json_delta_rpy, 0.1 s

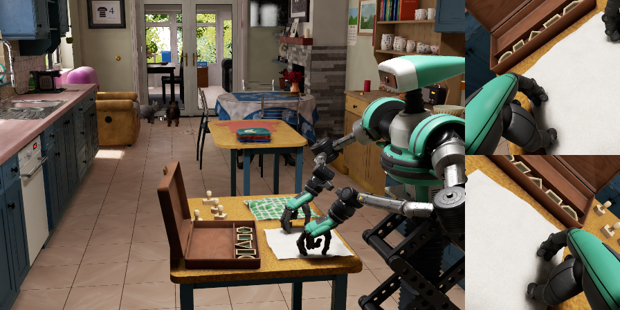R 431 -41 15, 0 10 -100, 100 7 1, 45, tips 15 17 124, 24 77 125, 7 77 125, -10 41 66, -21 39 60. L 422 148 15, 0 -9 -100, -99 14 -1, 45, tips 14 -17 124, 24 -77 125, 7 -77 125, -10 -40 66, -21 -39 60. Base. Camera 881 1632 714, -13 -96 -24, -99 13 0

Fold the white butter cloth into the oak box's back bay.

{"right": {"grip": 0.46, "thumb": {"thumb_x": 0.2, "thumb_y": 3.1, "thumb_z": 0.5}, "index": {"index_x": 0.0, "index_y": -2.6, "index_z": 0.0}, "middle": {"middle_x": 0.1, "middle_y": -2.9, "middle_z": 0.1}}, "left": {"grip": 0.46, "thumb": {"thumb_x": -0.5, "thumb_y": -3.2, "thumb_z": -0.4}, "index": {"index_x": -0.1, "index_y": 2.4, "index_z": 0.0}, "middle": {"middle_x": -0.3, "middle_y": 1.7, "middle_z": 0.3}}}
